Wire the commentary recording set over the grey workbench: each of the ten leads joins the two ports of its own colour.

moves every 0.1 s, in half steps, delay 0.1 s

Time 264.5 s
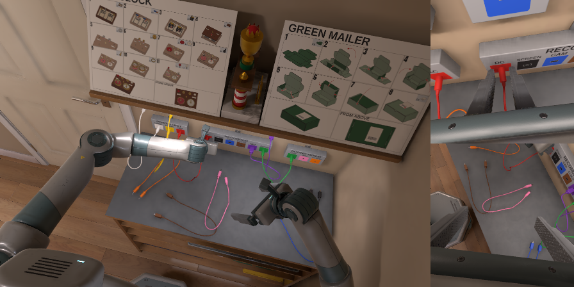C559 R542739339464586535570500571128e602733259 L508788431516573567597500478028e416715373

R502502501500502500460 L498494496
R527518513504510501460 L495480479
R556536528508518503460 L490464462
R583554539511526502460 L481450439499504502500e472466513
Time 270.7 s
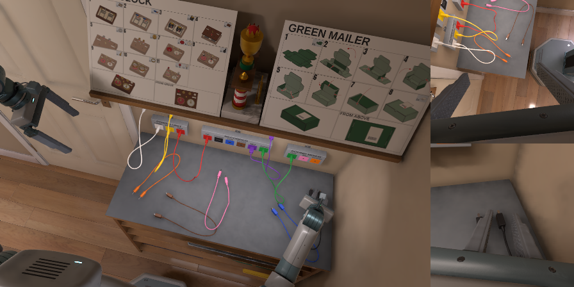C559 R639817379545560566582500443035e560785265 L402702380543590503507500400128e304671338

R500518500
R500510500
hold
hold
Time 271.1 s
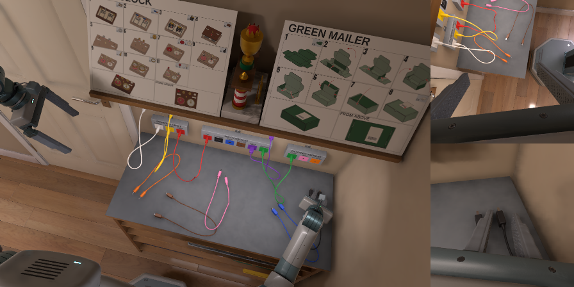C559 R639819379545560566582500443035e560785265 L402702380543590503507500400128e304671338

hold
R498504499499498502465
hold
hold
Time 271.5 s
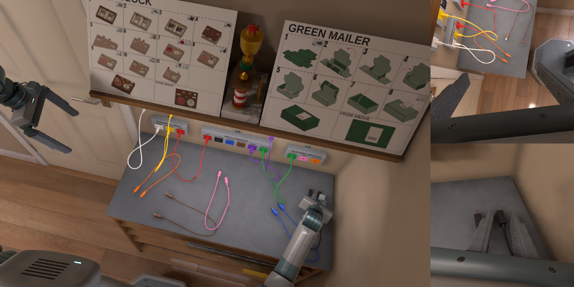C559 R639819379545560566583501444012e561785265 L402702380543590503507500400128e304671338

R498502499500500500500
hold
hold
hold
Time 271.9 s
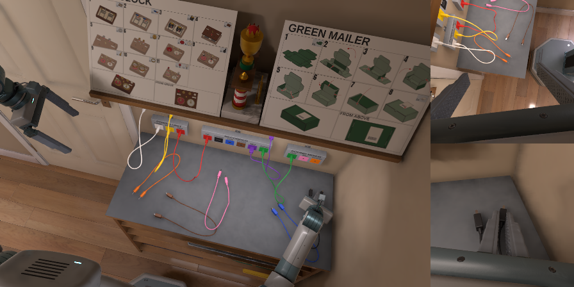C559 R639819379545560566582500443012e560785265 L402702380543590503507500400128e304671338

R496478495
R491454489
R482436469
R466436446501500503500
R443448428503498509500
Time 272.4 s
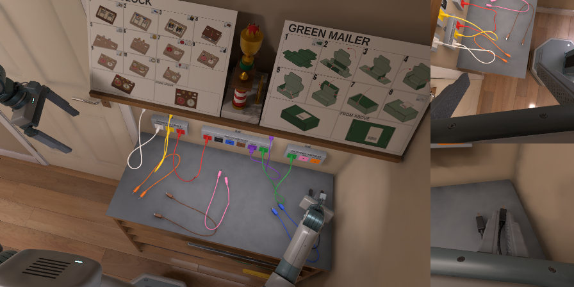C559 R637812377545560566582501443012e561785260 L402702380543590503507500400128e304671338

R421456420509496516500
R400468426512494525500
R387474439515492532500
R375476457517492540500
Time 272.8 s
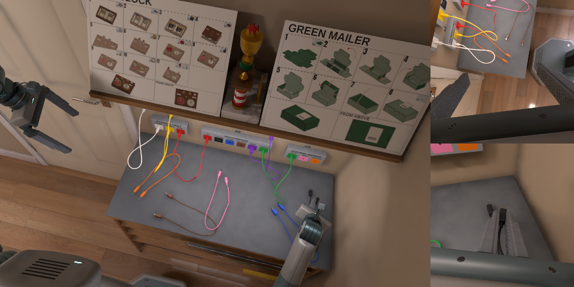C559 R621804362535561571583514446012e556789245 L402702380543590503507500400128e304671338

R369478470517490543500
R364480481519490544500e445526468
R364482488519490544500
R362480497520490545500
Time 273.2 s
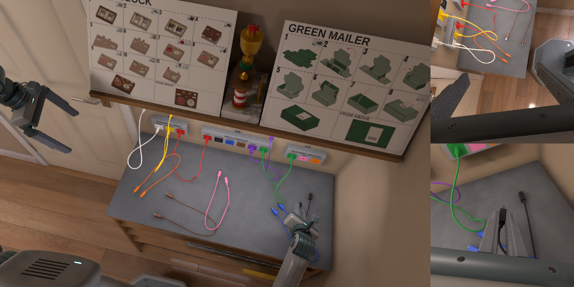C559 R601801358519560578580537452012e547793238 L402702380543590503507500400128e304670338

R362480504519492544500
R361482513520490542500
R362484518520490542500e426526506
R365484525520490545500e423526514
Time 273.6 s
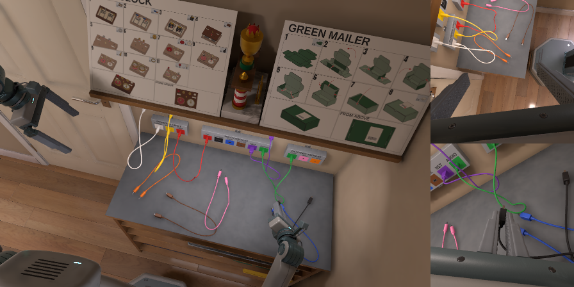C559 R574798360498552585567564463012e535798236 L402702380543590503507500400128e304670338

R368482532520490545500e421524521
R371482541519490544500
R375484546520492542500
R378484553520492542500
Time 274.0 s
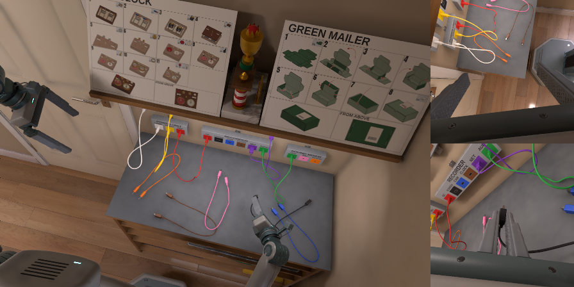C559 R554796366482541590552581473012e521802240 L401702380543590503507500400128e304670338

R383484559520492542500e419512545
R389484568520490542500e426508556
R397484578520490542500e431504567
R409484589518490541500e440500575
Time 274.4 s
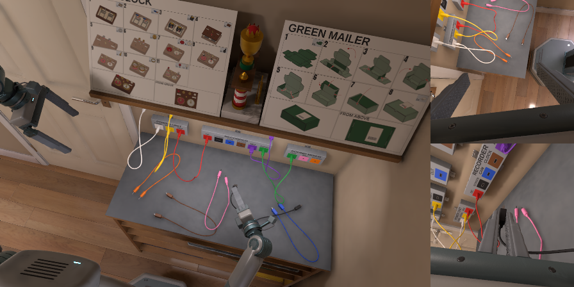C559 R533793377469524592530594486012e508804249 L401702380543590503507500400128e304670338

R423484597517492540500
R440488607514494536500
R455490614512494529500
R476492619508496520500
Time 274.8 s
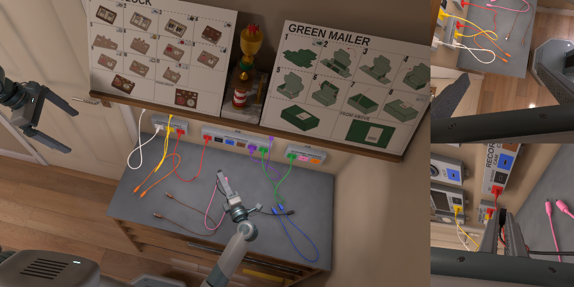C559 R520791395461506592507600497012e501802264 L401702380543590503507500400128e304670338

R491494617504498512500
R505496604
R513498585
R515498561
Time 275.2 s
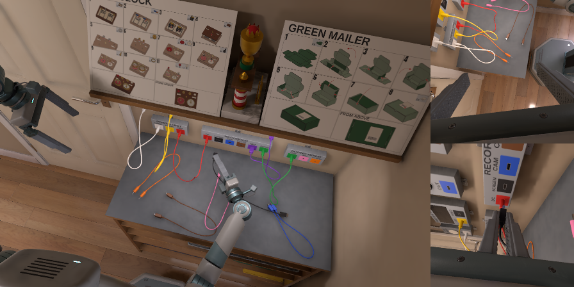C559 R518790415459500591499600500012e504798281 L401702380543590503507500400128e304670338

R512498539
hold
R504500505
R503498499
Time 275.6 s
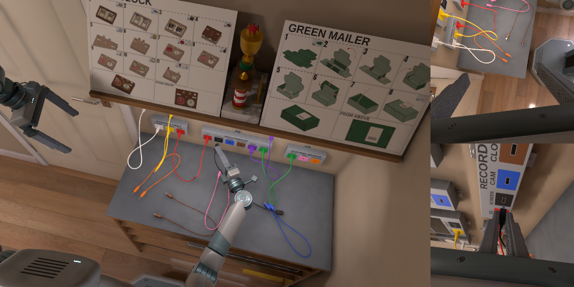C559 R519790422459501591500600499012e506796286 L401702380543590503507500400128e304670338

hold
hold
hold
R502498497502500501500
hold
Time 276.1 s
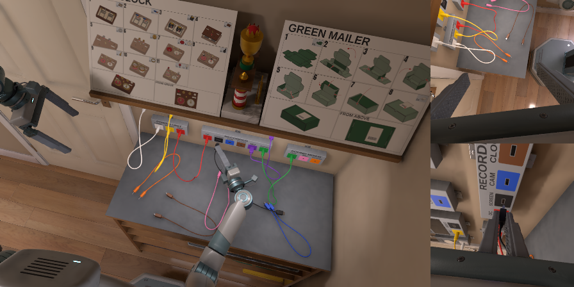C559 R520790422460500591500600499012e506796286 L401702380543590503507500400128e304670338

R502500497
hold
hold
hold
R501496498500504500500e487500506
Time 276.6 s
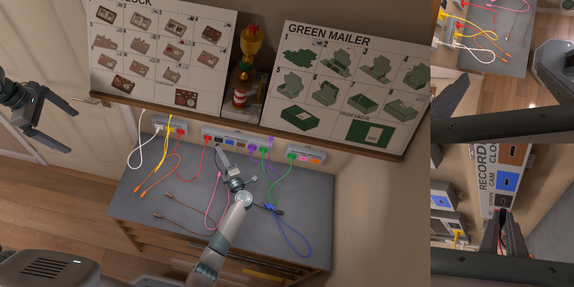C559 R520791422460500591500600500012e506796286 L401702380543590503507500400128e304670338

R500494500501506498500
R499494504
R502496508
R506498513
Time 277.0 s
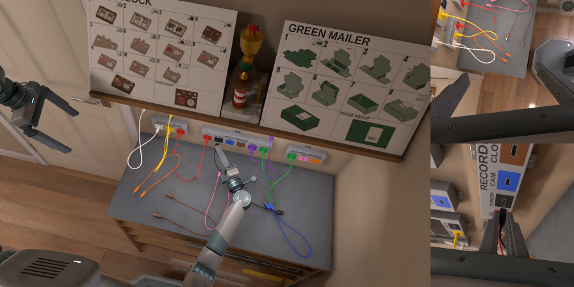C559 R519790423462500592500600500012e504796286 L401702380543590503507500400128e304670338

R506498516
R508498517
R506500516
R506498516500502500500
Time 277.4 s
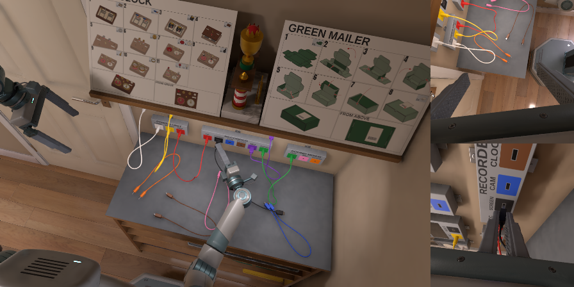C559 R520790426462500592500600500012e505795289 L401702380543590503507500400128e304670338

R506498516
R508498520500504500500
R508498524500506500500
R509498526
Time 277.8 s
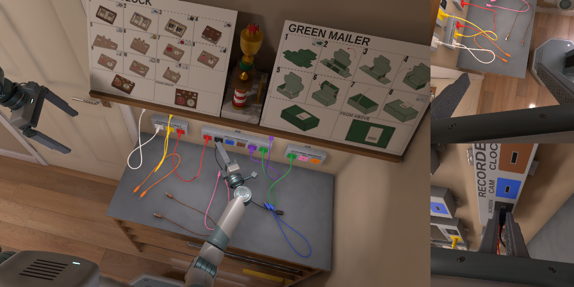C559 R520790427462500592500600500012e506794291 L401701380543590504507500400128e304670338

R509498526
hold
hold
hold
